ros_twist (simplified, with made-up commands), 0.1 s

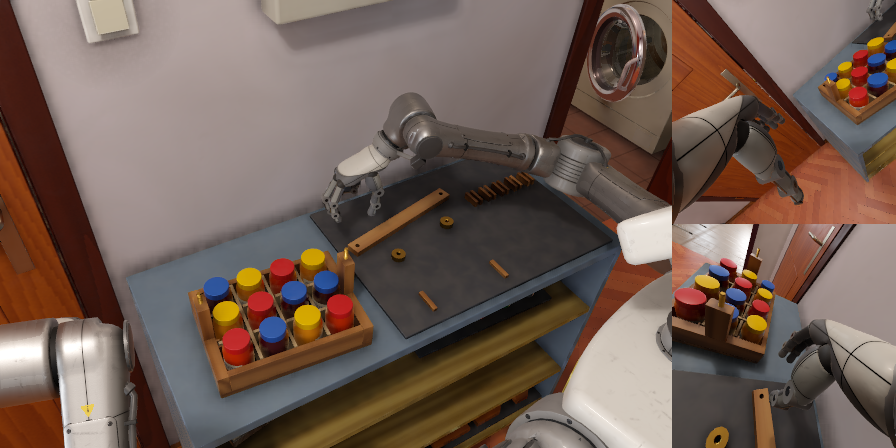R 685 -85 130, -6 4 -100, 54 84 0, 56, tips 13 15 134, 26 87 136, 7 87 136, -11 43 71. L 548 517 265, 0 0 -100, -94 34 0, 104, tips 9 10 133, 25 -112 135, 7 -113 135, -11 -113 131. Base. Camera 18 555 944, 55 -49 -68, -65 -76 2

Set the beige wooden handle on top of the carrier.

right_twist: {linear: {x: 0.026, y: -0.099, z: -0.044}, angular: {x: -0.03, y: -0.11, z: -0.71}}
right_gripper: {position: 0.056}
right_thumb: {thumb_x: 0.000, thumb_y: 0.000, thumb_z: 0.000}
right_index: {index_x: 0.000, index_y: 0.000, index_z: 0.000}
right_middle: {middle_x: 0.000, middle_y: 0.000, middle_z: 0.000}
right_ring: {ring_x: 0.000, ring_y: 0.000, ring_z: 0.000}
left_twist: {linear: {x: 0.000, y: 0.000, z: 0.000}, angular: {x: 0.00, y: 0.00, z: 0.00}}
left_gripper: {position: 0.104}
left_thumb: {thumb_x: 0.000, thumb_y: 0.000, thumb_z: 0.000}
left_index: {index_x: 0.000, index_y: 0.000, index_z: 0.000}
left_middle: {middle_x: 0.000, middle_y: 0.000, middle_z: 0.000}
left_ring: {ring_x: 0.000, ring_y: 0.000, ring_z: 0.000}
cmd_vel: {linear: {x: 0.000, y: 0.000}, angular: {z: 0.00}}
